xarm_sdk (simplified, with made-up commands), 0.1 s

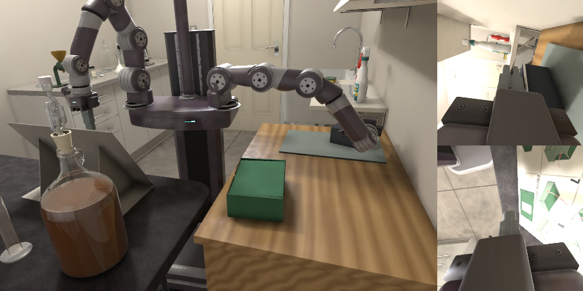R 281 -272 190, 1 -1 -100, 100 -3 1, 0. L -54 762 120, -95 30 -1, 1 -1 -100, 4. Base. Camera 1140 433 519, -89 -23 -40, -23 97 -5
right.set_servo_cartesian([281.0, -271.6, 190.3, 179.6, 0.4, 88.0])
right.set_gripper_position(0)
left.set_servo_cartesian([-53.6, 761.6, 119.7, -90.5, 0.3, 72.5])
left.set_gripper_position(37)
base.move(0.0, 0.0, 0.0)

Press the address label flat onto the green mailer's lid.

right.set_servo_cartesian([281.0, -271.7, 190.3, 179.7, 0.3, 88.0])
left.set_servo_cartesian([-35.4, 754.3, 145.9, -90.0, 0.3, 67.1])
left.set_gripper_position(0)
base.move(0.2, 0.0, 0.0)
